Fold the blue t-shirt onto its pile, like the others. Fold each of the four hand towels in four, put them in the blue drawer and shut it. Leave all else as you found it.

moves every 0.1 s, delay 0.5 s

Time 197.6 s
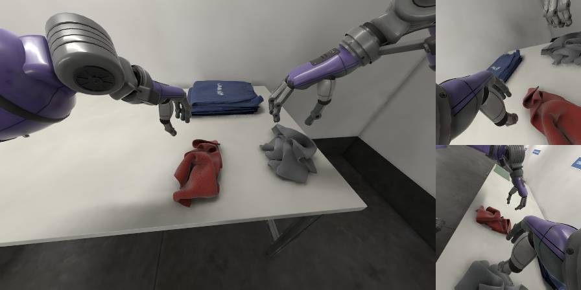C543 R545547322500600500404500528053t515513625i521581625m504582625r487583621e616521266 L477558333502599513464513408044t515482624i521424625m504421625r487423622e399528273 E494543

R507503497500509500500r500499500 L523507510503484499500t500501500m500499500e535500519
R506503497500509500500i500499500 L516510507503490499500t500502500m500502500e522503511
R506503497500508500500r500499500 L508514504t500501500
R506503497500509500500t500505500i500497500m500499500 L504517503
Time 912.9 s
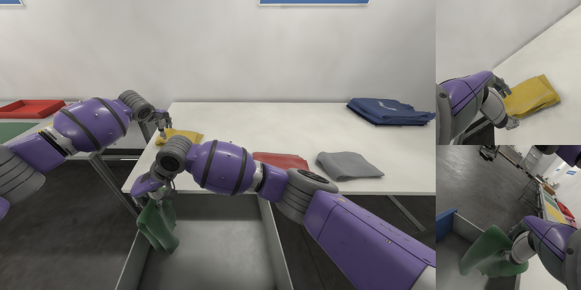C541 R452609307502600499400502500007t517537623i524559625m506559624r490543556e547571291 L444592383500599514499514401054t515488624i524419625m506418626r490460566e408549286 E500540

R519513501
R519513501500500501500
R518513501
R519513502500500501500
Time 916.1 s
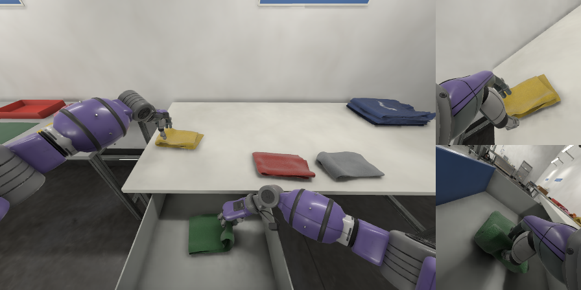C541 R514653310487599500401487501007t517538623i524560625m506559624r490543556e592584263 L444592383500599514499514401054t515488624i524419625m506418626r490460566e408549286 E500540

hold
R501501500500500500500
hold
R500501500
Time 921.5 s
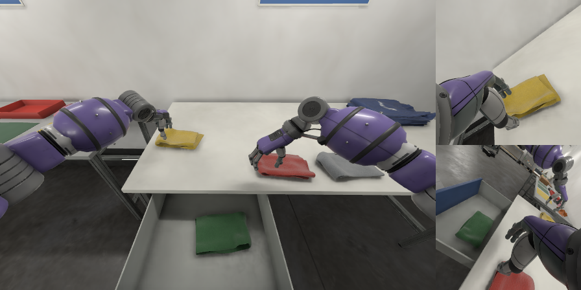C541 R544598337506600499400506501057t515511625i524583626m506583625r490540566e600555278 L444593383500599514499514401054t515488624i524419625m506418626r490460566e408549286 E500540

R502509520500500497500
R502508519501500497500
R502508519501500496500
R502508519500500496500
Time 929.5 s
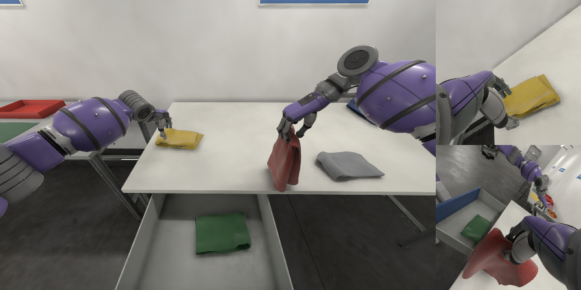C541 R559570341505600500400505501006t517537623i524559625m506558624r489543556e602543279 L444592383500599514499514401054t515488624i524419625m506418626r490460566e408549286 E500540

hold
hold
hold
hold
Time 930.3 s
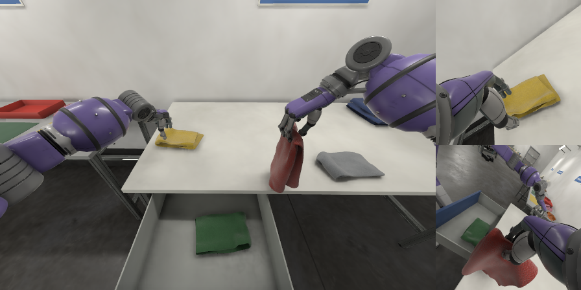C541 R558566338504600500400504501006t517537623i524559625m506558625r489543556e604542277 L444592383500599514499514401054t515488624i524419625m506418626r490460566e408549286 E500540

hold
hold
hold
hold
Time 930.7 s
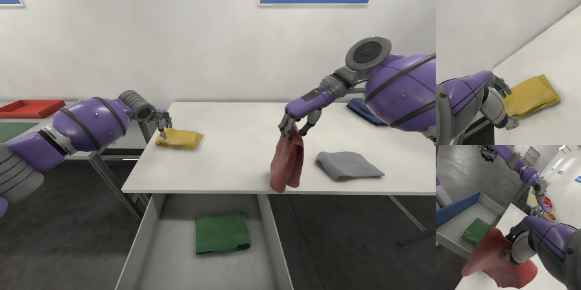C541 R558566338504600500400504501006t517537623i524559625m506558625r489543556e604542277 L444592383500599514499514401054t515488624i524419625m506418626r490460566e408549286 E500540

hold
hold
hold
hold
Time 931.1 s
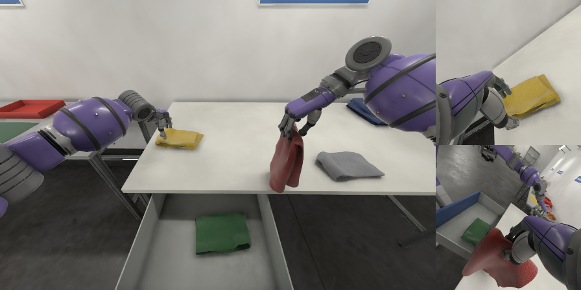C541 R558566338504600500400504501006t517537623i524559625m506558625r490543556e604542277 L444592383500599514499514401054t515488624i524419625m506418626r490460566e408549286 E500540

hold
hold
hold
hold
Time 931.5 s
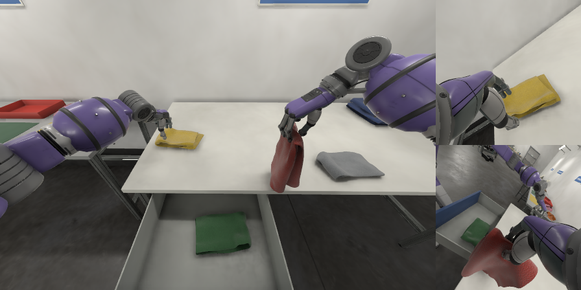C541 R558566338504600500400504501006t517537623i524559625m506558625r489543556e604542277 L444592383500599514499514401054t515488624i524419625m506418626r490460566e408549286 E500540

hold
hold
hold
hold
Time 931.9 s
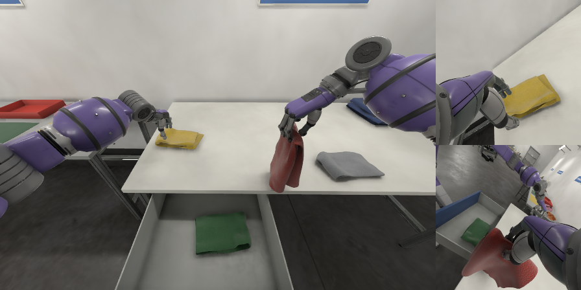C541 R558566338504600500400504501006t517537623i524559625m506558625r490543556e604542277 L444592383500599514499514401054t515488624i524419625m506418626r490460566e408549286 E500540

hold
hold
R493500491
R486499481e509500490
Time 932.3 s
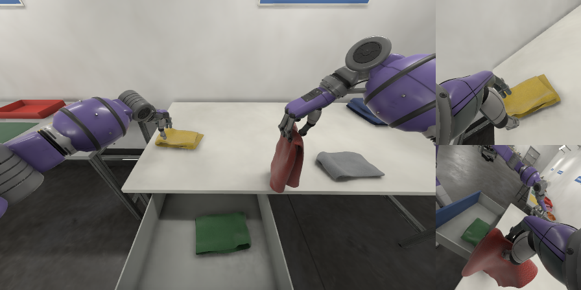C541 R558566338504600500400504501006t517537623i524559625m506558625r489543556e604542277 L444592383500599514499514401054t515488624i524419625m506418626r490460566e408549286 E500540

R483499477e510500489
R484499477e508501491
R483500478e507502491
R484498479
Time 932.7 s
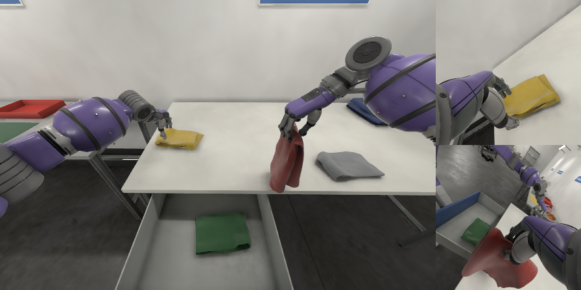C541 R557566336504600500400504501006t517537623i524559625m506558625r490543556e605542276 L444592383500599514499514401054t515488624i524419625m506418626r490460566e408549286 E500540

R484499478
R484500478
R483499477
R484499478
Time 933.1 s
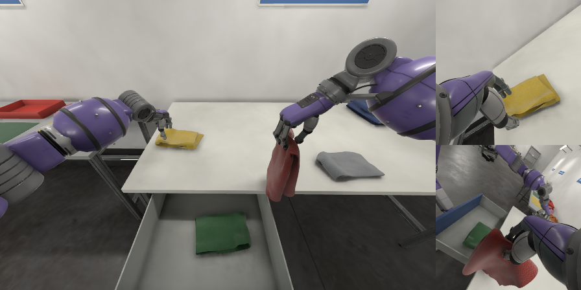C541 R550566327504600500400504501006t517537623i524559625m506558625r489543556e609542272 L444593383500599514499514401054t515488624i524419625m506418626r490460566e408549286 E500540

R486504480
R487510483
R488513484
R488513483
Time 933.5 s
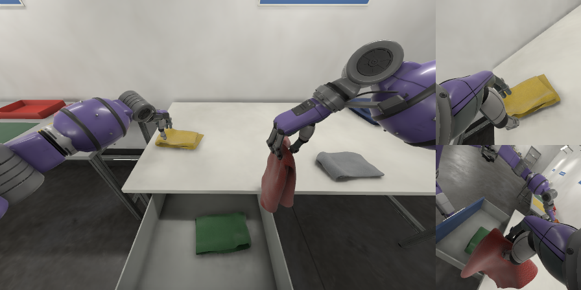C541 R543566318504600500400504501006t517537623i524559625m506558625r489543556e610543270 L444593383500599514499514401054t515488624i524419625m506418626r490460566e408549286 E500540

R488513483
R489513485
R493520490
R496528496e502507495
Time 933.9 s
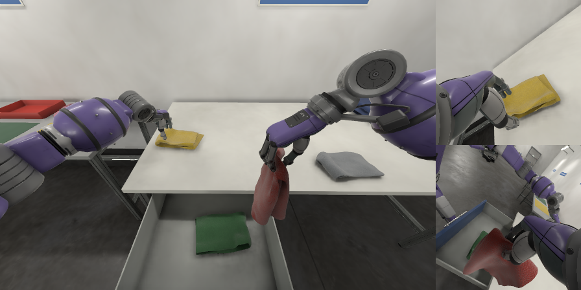C541 R537569310504600500400504501006t517537623i524559625m506558625r489543556e611544268 L444593383500599514499514401054t515488624i524419625m506418626r490460566e408549286 E500540

R498533499500500499500
R498532499
R497532499500500499500
R497531499500500499500
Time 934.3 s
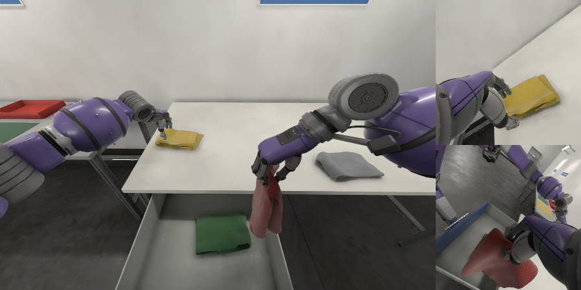C541 R533574304504600500400504501006t517537623i524559625m506558625r490543556e612546267 L444593383500599514499514401054t515488624i524419625m506418626r490460566e408549286 E500540

R498532499
R497530500500500499500
R492527500500500498500
R486522501501500497500
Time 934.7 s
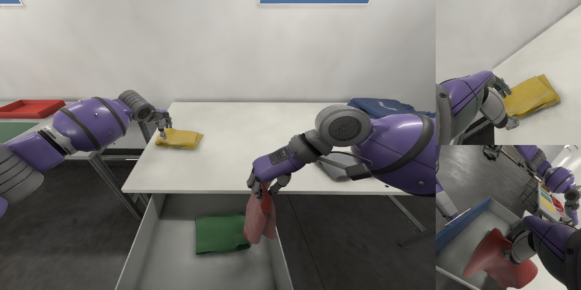C541 R531589303505600499400505501006t517537623i524559625m506558625r489543556e612551264 L444592383500599514499514401054t515488624i524419625m506418626r490460566e408549286 E500540

R483519501501500496500
R483518501500500496500
R483517501500500496500
R482515501500500497500
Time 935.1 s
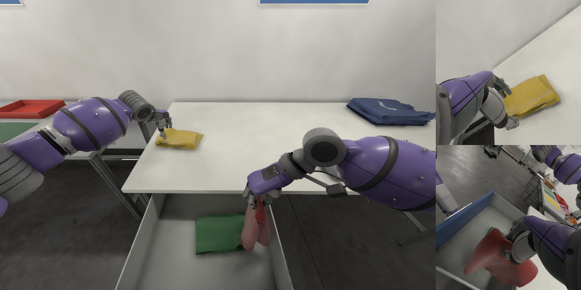C540 R530601303507600499400507501006t517537623i524559625m506558625r489543556e611555264 L444592383500599514499514401054t515488624i524419625m506418626r490460566e408549286 E500540

R481514501500500497500e483507514
R481512501501500497500
R481513501501499496500
R481514500500499496500
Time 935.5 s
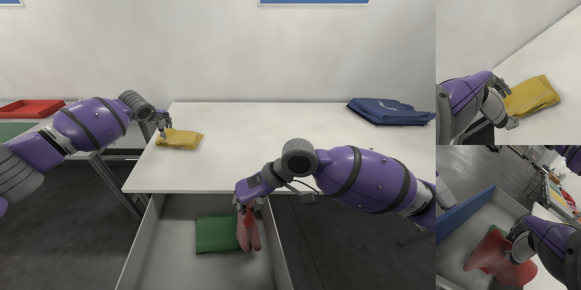C541 R523610303513599499401513501006t517537623i524559625m506558624r490543556e604562270 L444592383500599514499514401054t515488624i524419625m506418626r490460566e408549286 E500540

R481513501500500497500
R482513500500500497500
R482514501500500497500
R482514501500500497500
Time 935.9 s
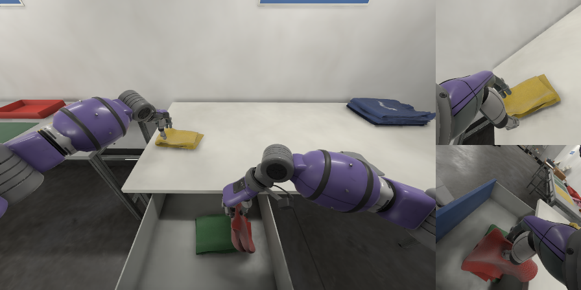C541 R515616304518598500402518500006t517537623i524559625m506558624r490543556e596565276 L444592383500599514499514401054t515488624i524419625m506418626r490460566e408549286 E500540

R482514501500500496500
R483514501501500496500
R482514501501500497500
R483513500500500497500m500491496
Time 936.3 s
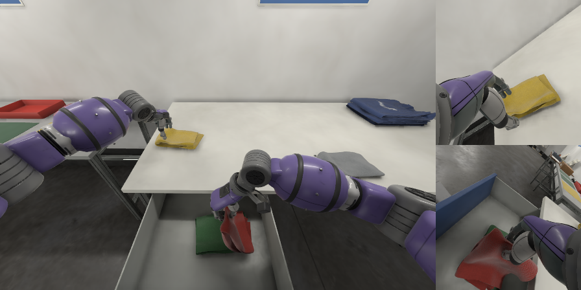C541 R507622304523597499403523500006t517537624i524559625m506558624r489543556e588569280 L444592383500599514499514401054t515488624i524419625m506418626r490460566e408549286 E500540

R483513500500500497500
R482514501501500497500
R481515501501500496500
R481515500500500495500
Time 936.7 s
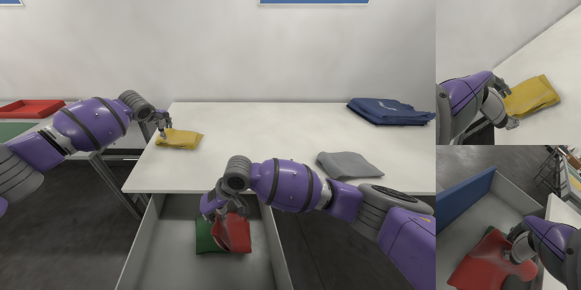C541 R500628304528596499404528500006t517537624i524558625m506558624r490543556e579573283 L444592383500599514499514401054t515488624i524419625m506418626r490460566e408549286 E500540

R480515499500500495500
R480515500500500496500
R480516500500500496500
R480515500500500496500
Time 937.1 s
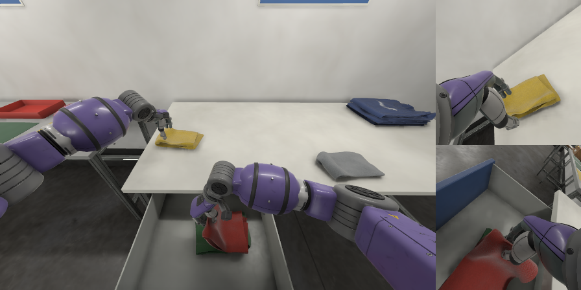C541 R493633305532595499405532501006t517537624i524558625m507558624r489543556e572575285 L444592383500599514499514401054t515488624i524419625m506418626r490460566e408549286 E500540

R481514500501499496500
R482513500501499496500e473499501
R483511500500500497500
R484510500500500497500
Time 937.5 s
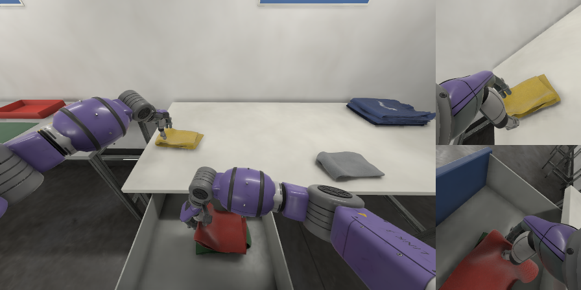C541 R485640305539592499408539500006t517536624i524558625m507557624r490543556e560577286 L444592383500599514499514401054t515488624i524419625m506418626r490460566e408549286 E500540

R490507499
hold
hold
hold
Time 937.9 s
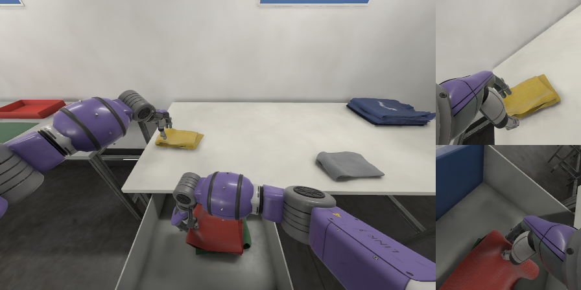C541 R477646305545589499411545500006t517536624i524558625m507557624r489543556e548579286 L444592383500599514499514401054t515488624i524419625m506418626r490460566e408549286 E500540

hold
R498504500500500501500
R497508500
R497510500500500502500
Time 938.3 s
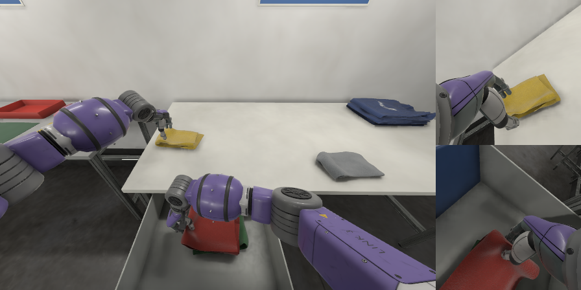C541 R474648305547588499412547500006t517536624i524558625m507557624r489543556e541579286 L444593383500599514499514401054t515488624i524419625m506418626r490460566e408549286 E500540

R497510500501500503500t500519493i498492497m499492497
R497507500501500503500t500515495i498493498m499494498
R497502500500500502500t500514495i498494498m499495498
R496500501500500502500t499510497i499496499m500497499r500499502
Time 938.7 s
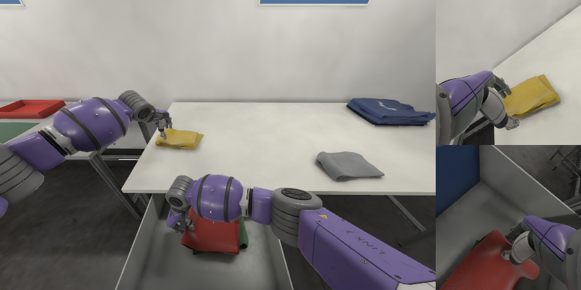C541 R473650305546589499411546500006t517536624i524558625m507557624r489543556e541579285 L444593383500599514499514401054t515488624i524419625m506418626r490460566e408549286 E500540

R496500500500500503500t499502499i499500500m500501500r501497506
R497500500t498493500i500506500m500507500r500499507
R497499500500500502500t498496500i500503500m500503500r500499506
R496499500500500503500t498491500i501507500m500508500r500499505
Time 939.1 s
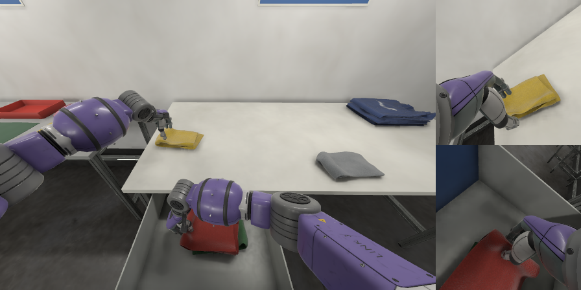C541 R472653305543590500410543500007t517536624i524559625m506558624r490543556e541581284 L444593383500599514499514401054t515488624i524419625m506418626r490460566e408549286 E500540

R497500500t499494500i500504500m500504500
R497500500500500502500t499489500i500508500m500508500
R496499500500500503500t500497500i500502500m500501500
R496500500500500503500t501495500i500506500m500506500
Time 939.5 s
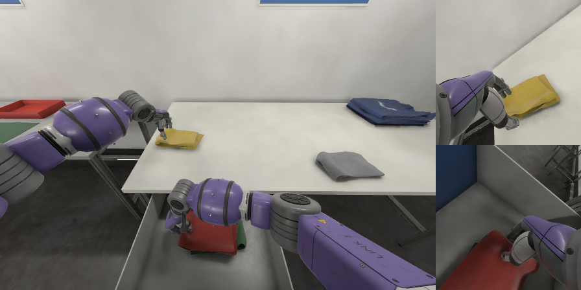C541 R471653305540592500408540500015t516532624i523562625m506562625r490541562e541581284 L444593383500599514499514401054t515488624i524419625m506418626r490460566e408549286 E500540

R497500500500500502500t501499500i500502500m500503500
R496498500500500503500t501493500i500508500m500508500
R495496500500500505500t500498500i500502500m500502500
R495495500500500505500t500493500i500507500m500506500
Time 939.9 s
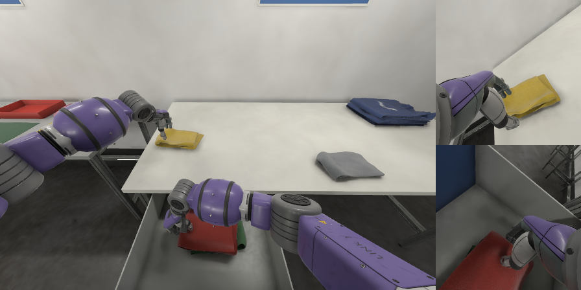C541 R469652305536593500407536500033t514522624i524570625m506570625r490540566e542582284 L444593383500599514499514401054t515488624i524419625m506418626r490460566e408549286 E500540

R496495500500500504500t500498500i500502500m500502500
R495495500500500505500t500493500i500507500m500507500
R496494500500500505500t500498500i500502500m500502500
R499489499500500505500t500493500i500506500m500507500
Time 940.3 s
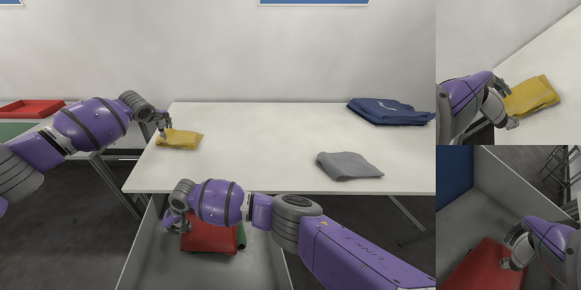C541 R467652305531595500405531500042t515518624i524576625m506576625r490540566e542582283 L444593383500599514499514401054t515488624i524419625m506418626r490460566e408549286 E500540

R502483498500500506500t500498500i500501500m500502500
R504480497500500506500t500494500i500506500m500506500
R504479497500500506500t500498500i500502500m500501500
R504479497499500506500t500494500i500506500m500505500
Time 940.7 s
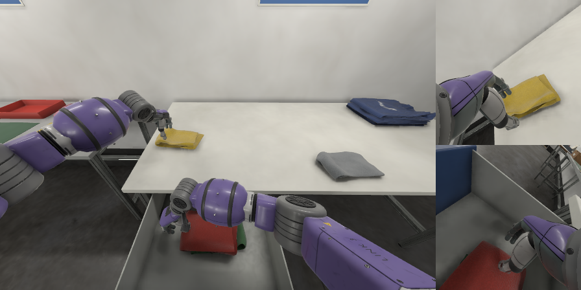C541 R465650305525597500403525500051t515514624i524580625m506580625r490540566e544583283 L444593383500599514499514401054t515488624i524419625m506418626r490460566e408549286 E500540

R506480497499500506500t500498500i500502500m500502500e519496502
R515485496500500505500t500494500i500506500m500506500e525497500
R523491495500500504500t500498500i500502500m500502500e530499496
R528494494499500503500t500494500i500506500m500506500e532499493
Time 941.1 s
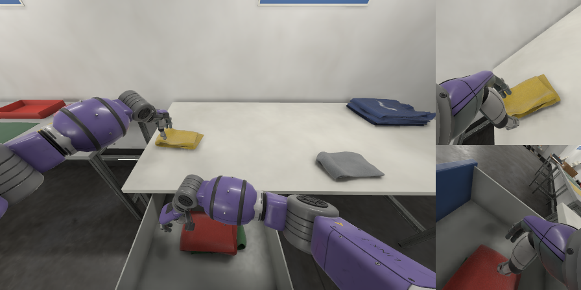C541 R465642304516599500401516500062t515508624i524585625m506585625r490540566e551582283 L444593383500599514499514401054t515488624i524419625m506418626r490460566e408549286 E500540

R529495495499500503500t500498500i500502500m500502500
R528495495500500502500t500493500i500506500m500507500
R528495494500500502500t500497500i500502500m500502500
R529494495500500503500t500493500i500506500m500507500
